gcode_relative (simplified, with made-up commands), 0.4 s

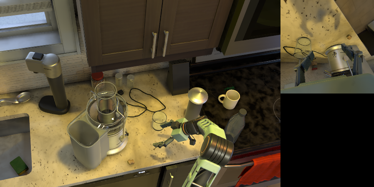R 502 -121 119, 38 53 -76, -81 58 1, 110. Base. Camera -227 260 1553, 56 -20 -80, -27 -96 5

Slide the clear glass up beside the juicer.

M100 (base) 7.5 -5.3 -0.1
